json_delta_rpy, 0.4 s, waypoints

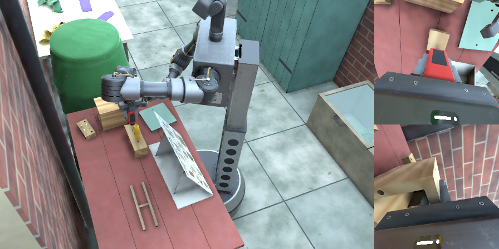R 553 39 132, 85 52 0, 0 0 100, 15. L 439 164 182, 0 1 -100, -86 -51 0, 42. Base. Camera 40 1386 1576, 6 -66 -75, -99 -13 4

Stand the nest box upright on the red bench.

{"right": {"position": {"x": -0.1, "y": -0.1, "z": 0.1}, "grip": 0.00}, "left": {"position": {"x": 0.1, "y": -0.5, "z": -23.8}, "rotation": {"roll": -0.1, "pitch": 0.1, "yaw": 0.7}, "grip": 0.63}}
